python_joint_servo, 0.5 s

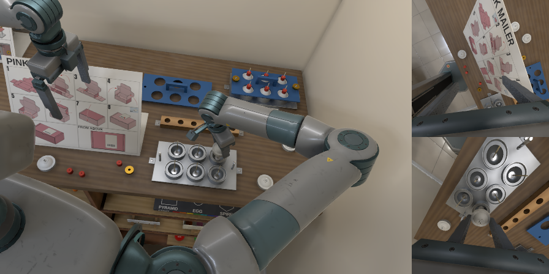R joints 91 39 -108 117 -111 82 -53, 566 -223 89, 18 -18 -97, 71 71 0, 54. L joints 91 46 -71 132 104 -104 -2, 435 201 290, -1 0 -100, 100 0 -1, 128. Torso joints 790. Base. Camera 25 -244 950, 54 8 -84, 32 -94 12
right.servo_j([1.582, 0.684, -1.893, 2.048, -1.934, 1.439, -0.929])
right.gripper.move(0.054)
left.servo_j([1.593, 0.801, -1.244, 2.311, 1.820, -1.808, -0.027])
left.gripper.move(0.128)
torso.move(0.790)
base.move(0.000, 0.000, 0.000)

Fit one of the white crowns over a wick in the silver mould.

right.servo_j([1.537, 0.676, -1.910, 2.028, -1.983, 1.414, -0.921])
right.gripper.move(0.044)
